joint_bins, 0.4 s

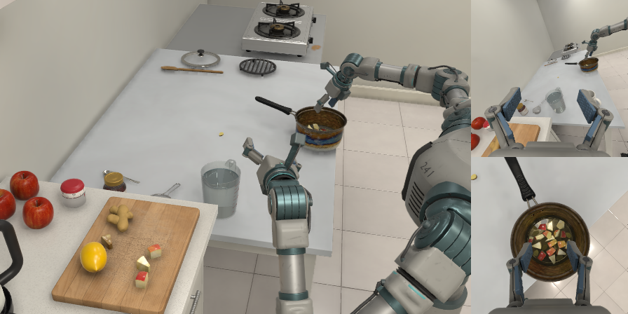R joints 56 82 -56 78 -106 62 26, 499 -682 916, 39 -23 -89, -48 -88 1, 63. L joints 35 37 -9 136 -103 57 -25, 444 93 1177, 50 -86 -7, -80 -44 -41, 96. Torso joints 336. Base. Camera 114 1086 1828, 32 -78 -54, -92 -40 3

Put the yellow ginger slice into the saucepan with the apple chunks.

131 140 132 147 131 140 135 219 128 128 128 128 128 128 128 255 128 128 128 128
